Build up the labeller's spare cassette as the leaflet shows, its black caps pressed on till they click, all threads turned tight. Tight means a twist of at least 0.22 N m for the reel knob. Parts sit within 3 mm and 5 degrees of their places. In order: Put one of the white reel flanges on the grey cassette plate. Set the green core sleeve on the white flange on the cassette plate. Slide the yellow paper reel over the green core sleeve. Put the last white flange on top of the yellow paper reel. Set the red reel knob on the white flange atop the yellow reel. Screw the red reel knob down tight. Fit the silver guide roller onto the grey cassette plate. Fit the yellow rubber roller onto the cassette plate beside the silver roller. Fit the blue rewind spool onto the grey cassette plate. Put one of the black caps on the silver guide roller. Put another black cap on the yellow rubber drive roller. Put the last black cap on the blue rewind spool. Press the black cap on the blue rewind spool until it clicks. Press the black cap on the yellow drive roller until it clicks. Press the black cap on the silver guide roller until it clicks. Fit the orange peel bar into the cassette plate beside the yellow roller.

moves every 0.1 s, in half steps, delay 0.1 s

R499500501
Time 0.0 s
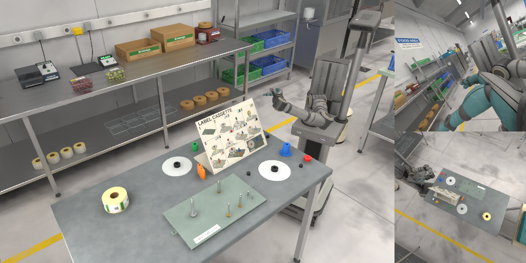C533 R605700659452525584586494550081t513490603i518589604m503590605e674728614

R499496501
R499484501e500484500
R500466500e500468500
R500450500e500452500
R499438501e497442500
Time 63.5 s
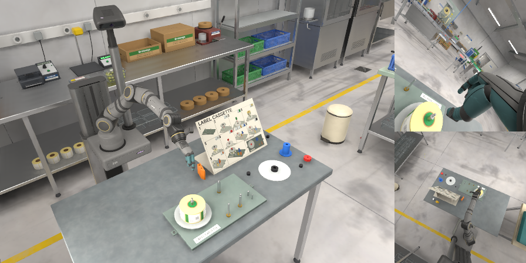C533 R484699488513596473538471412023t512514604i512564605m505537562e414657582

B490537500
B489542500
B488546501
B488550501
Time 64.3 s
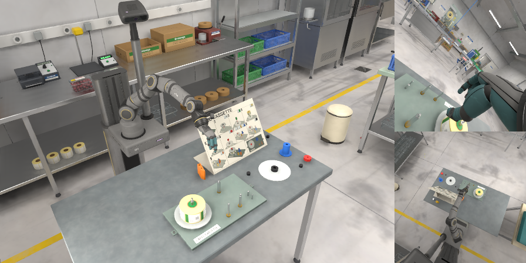C533 R510699519513596473539471413023t512514604i512564605m505537562e440657612

B484565500
B483568501
B482570501
B482571500
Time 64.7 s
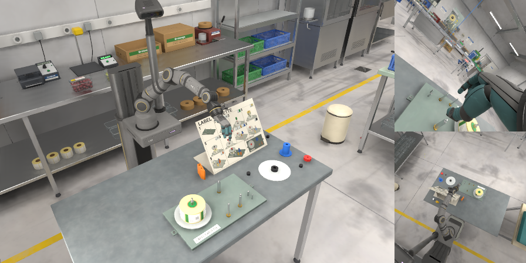C533 R529699542513596473539471413023t512514604i512564605m505537562e459657635

B482572500
B482573500
B481573501
B481573501
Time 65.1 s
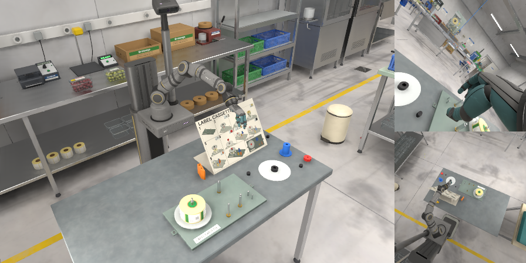C533 R550699566513596473539471413023t512514604i512564605m505537562e479657659

B482572500
B482571500
B482570500
B483568500
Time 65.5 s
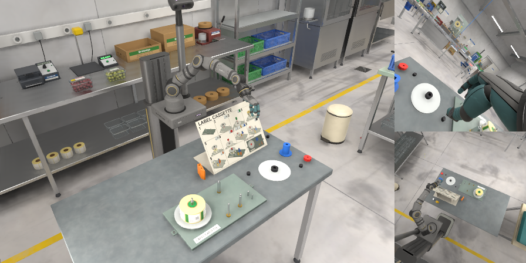C533 R571699591513596473539471413023t512514604i512564605m505537562e500657684

B484566500
B484564501
B484562501
B485558500
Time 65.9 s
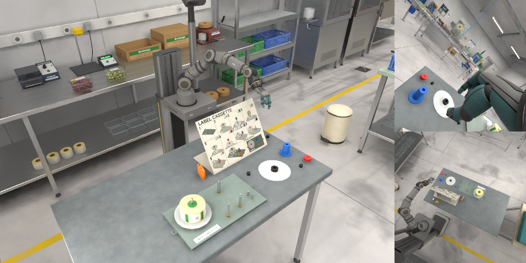C533 R590699614513596473539471413023t512514604i512564605m505537562e519657707

B486555500
B487551500
B488547500
B490543500
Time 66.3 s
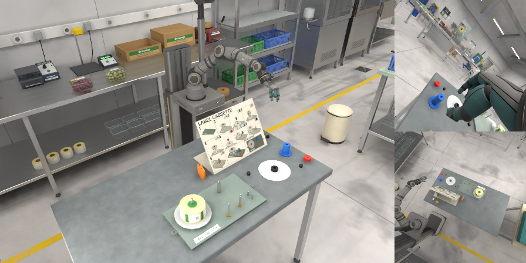C533 R606699633513596473539470413023t512514604i512564605m505537562e535657726

B491538501
B491534501
B492529500
B494524500
